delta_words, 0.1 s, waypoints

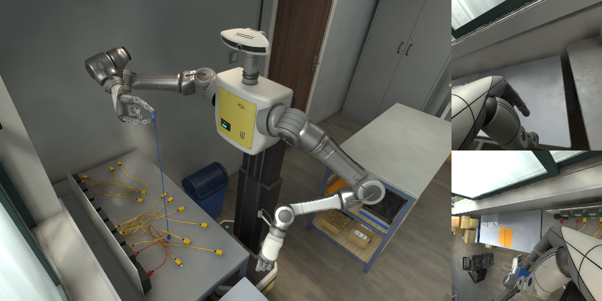R -228 471 790, 97 19 -14, -24 79 -56, 4, tips 16 36 134, 17 65 136, 7 48 68, -11 47 60. L 181 1028 611, -17 98 5, 30 0 95, 18, tips 15 -27 135, 16 -75 136, 7 -47 80, -11 -43 72. Base. Camera 1146, 3 61 79, 100 -4 0

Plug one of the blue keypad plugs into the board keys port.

R left 6 up 38 away 4 tipaway 0 close 4t505520494i504480492m500500500r500499500 L right 0 open 1t500500500i500500500m500500500r500500500 B500499500
